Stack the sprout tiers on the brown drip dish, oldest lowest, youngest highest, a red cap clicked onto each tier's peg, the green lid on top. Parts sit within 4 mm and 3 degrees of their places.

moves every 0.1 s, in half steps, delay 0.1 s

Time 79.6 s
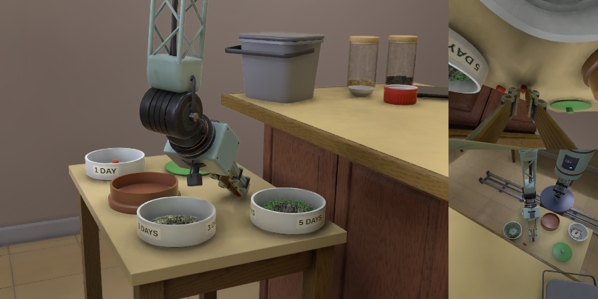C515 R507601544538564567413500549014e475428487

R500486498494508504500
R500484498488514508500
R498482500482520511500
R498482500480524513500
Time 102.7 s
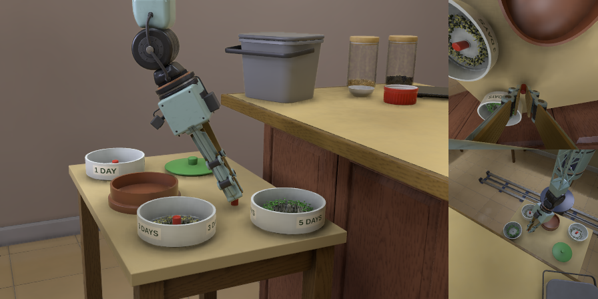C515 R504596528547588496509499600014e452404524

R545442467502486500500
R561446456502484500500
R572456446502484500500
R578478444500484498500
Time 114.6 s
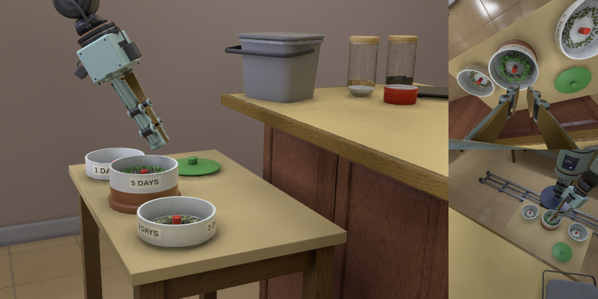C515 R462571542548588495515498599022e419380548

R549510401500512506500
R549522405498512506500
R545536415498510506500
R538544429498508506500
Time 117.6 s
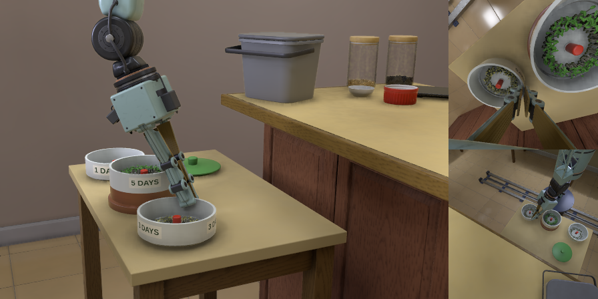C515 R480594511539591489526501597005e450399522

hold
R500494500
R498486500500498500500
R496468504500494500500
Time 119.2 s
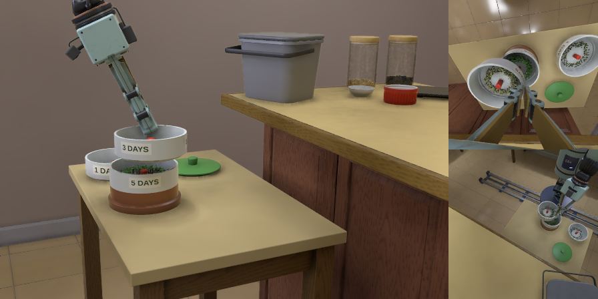C515 R455564545541591507482500598005e419369536

R469526543504484502500
R483524524504490502500
R492516510502494502500
R498506504
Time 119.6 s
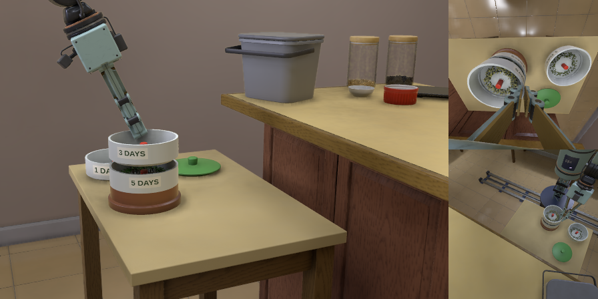C515 R449569553539591512472499596005e417374544

hold
hold
hold
R500500500
hold
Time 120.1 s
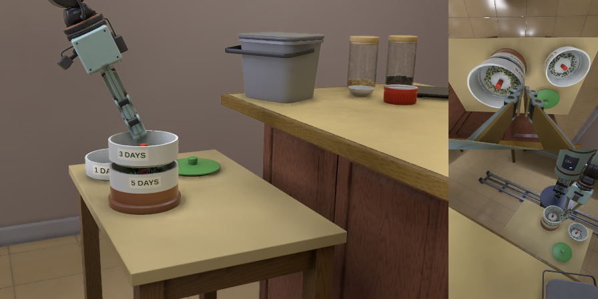C515 R449570554539591513472499596005e417374544

hold
R500506498
R500512498
R500518498502500500500
R498520498
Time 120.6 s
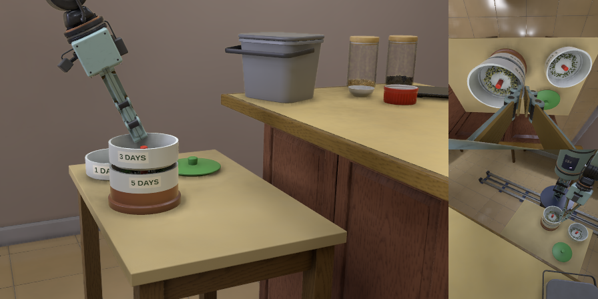C515 R449571553539591513472499596005e418376545

R498516500
R500508500500500500516
R500502500
hold
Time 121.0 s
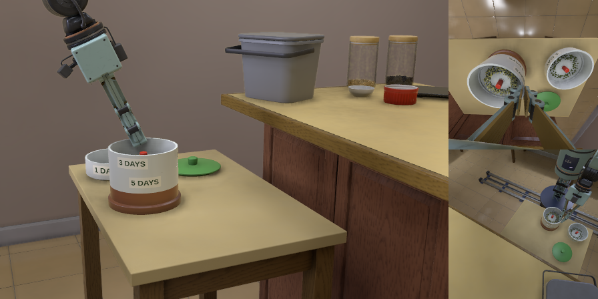C515 R448574553539591514472498596005e420379546

hold
hold
hold
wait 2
R500490500500500498500
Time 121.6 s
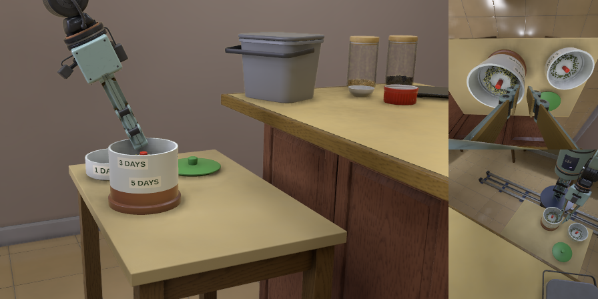C515 R449574553539591513472498596022e420379546

R500478500500498498500
R494458508502492496500
R489444518502486496500
R477450531502476496500
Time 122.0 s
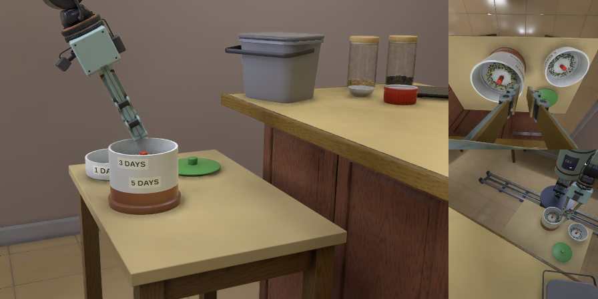C515 R448568554540590516468497595022e418375544

R469470545500468496500
R466508557498464498500
R468542559498462500500
R479572549498466504500
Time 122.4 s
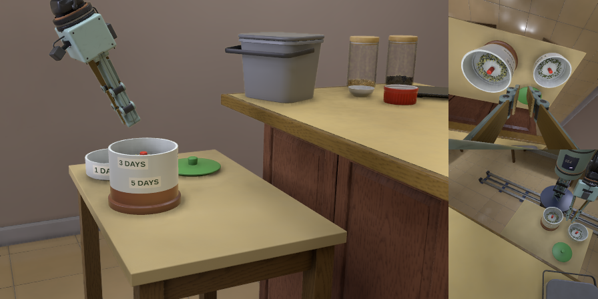C515 R441564564538590524447500585022e412370545

R487584538498472504500
R495574524498482504500
R500560514498490504500
R502538506
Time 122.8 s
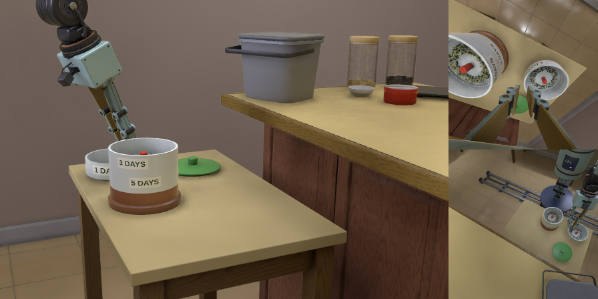C515 R439580572532591527434501575022e417384554

R500520502
R500508500
hold
hold
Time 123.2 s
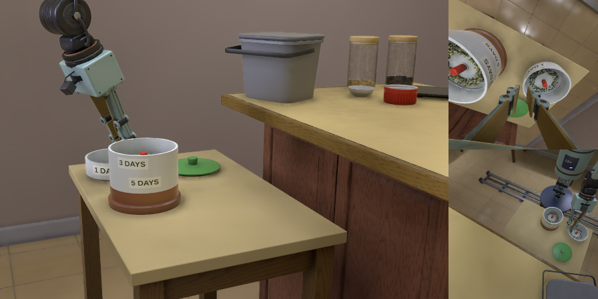C515 R439584572531591527433501574022e419389555

hold
hold
hold
R502504502500494500500
R506510504500488500500
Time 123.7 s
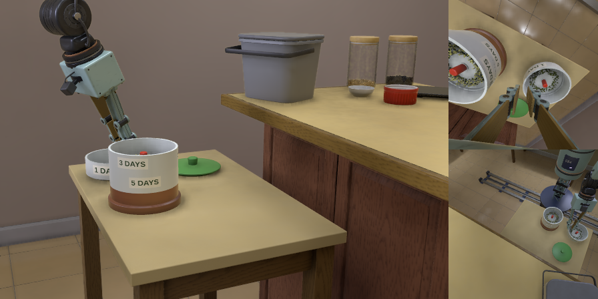C515 R439584572530591527433500574022e420389555

R510524508500482502500
R512532510502482502500
R510536508502488500500
R506532504502494500500
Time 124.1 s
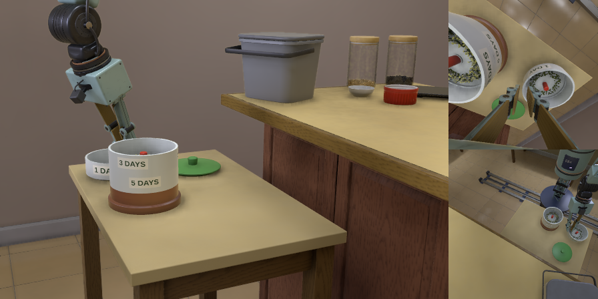C515 R441590574526592530424500565022e424393554

R502522504
R500512500
hold
hold
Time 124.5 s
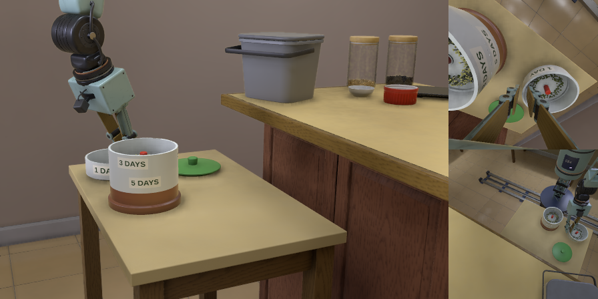C515 R442594574526591532423500564022e427399555

R500500500
R500500500500500500478
hold
hold
hold
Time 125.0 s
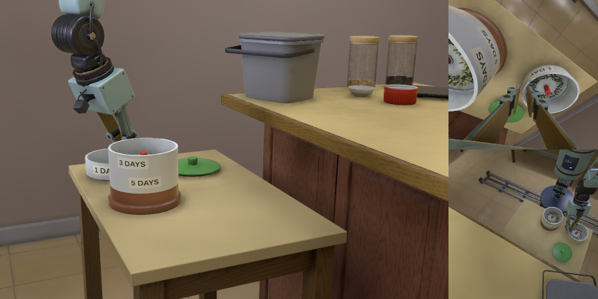C515 R442594574526591532423500564013e427399555

hold
hold
hold
hold
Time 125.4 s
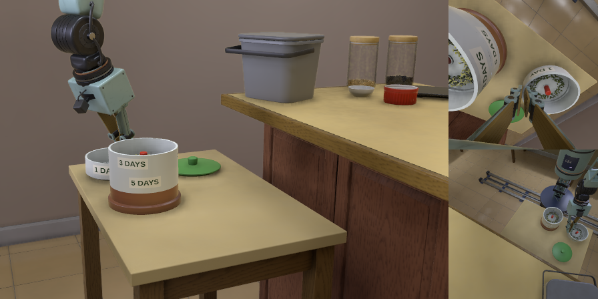C515 R442594574526591531423500564005e427399555

R500494500
R500484500
R502466498
R504448494
R508424486
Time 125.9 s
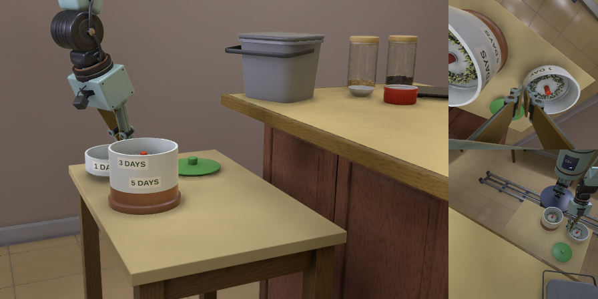C515 R442591574526591531423500564005e426396554

R515408476
R523404463500498502500
R531406451500496502500
R540414441500492500500
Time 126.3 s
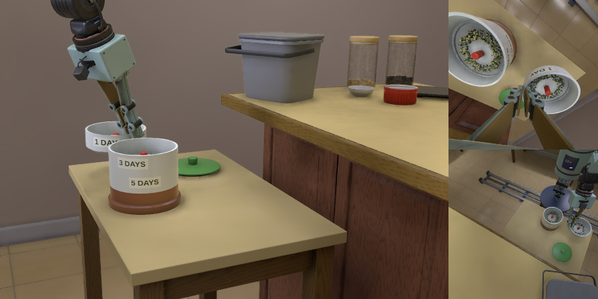C515 R445573569526591531423500564005e422377542

R546422431500488500500
R552436424500484500500
R554446418500482500500
R559462414500480498500
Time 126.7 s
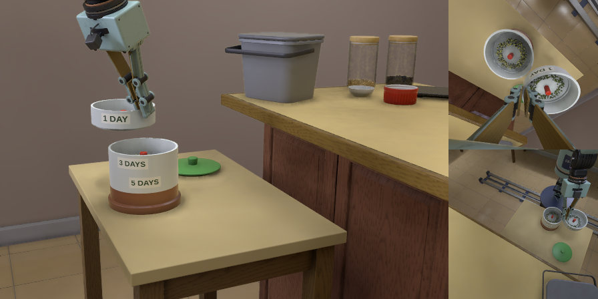C515 R454556555523592533418500557005e423361520

R559482412500480498500
R554504418500482498500
R546522429500484498500
R535534451500488498500
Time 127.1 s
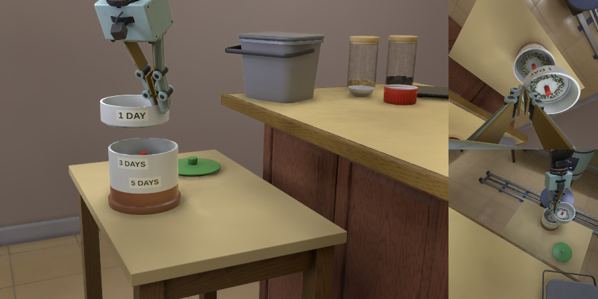C515 R466551537518591537410500544005e431358498

R521536469498490498500
R510526484
R504516494498498500500
hold
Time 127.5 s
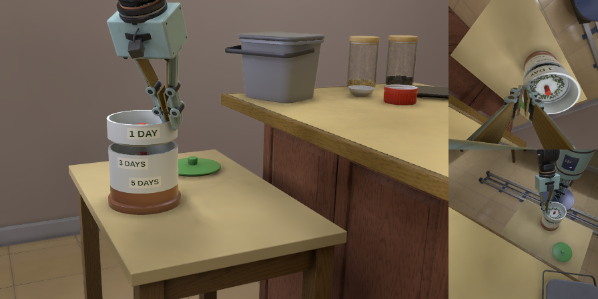C515 R471558529516591538407501536005e440365491

R498500500500500500500
hold
R500500500
hold
